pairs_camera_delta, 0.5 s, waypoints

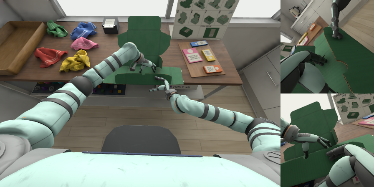R 80 -57 558, -83 -13 55, 42 -80 44, 81, tips 13 -11 103, 20 88 105, 5 85 106. L 48 -149 639, 2 40 92, -99 13 -3, 81, tips 13 7 103, 18 -89 104, 2 -92 105. Base. Head 2 55. Camera 1295, 0 -41 -91

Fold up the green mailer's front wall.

R: position x=+0 y=-8 z=+15 rotation rx=-1.8 ry=+3.1 rz=-1.9 thumb thumb_x=+0 thumb_y=+0 thumb_z=+0 index index_x=-2 index_y=+1 index_z=+0 middle middle_x=-2 middle_y=+13 middle_z=-2 | L: position x=+0 y=+6 z=+10 rotation rx=-0.6 ry=-1.0 rz=+0.4 grip=-1 thumb thumb_x=+2 thumb_y=-1 thumb_z=+1 index index_x=+0 index_y=+0 index_z=+0 middle middle_x=+3 middle_y=+3 middle_z=+2 | base forward=+0 left=+0 turn_left=+0.0
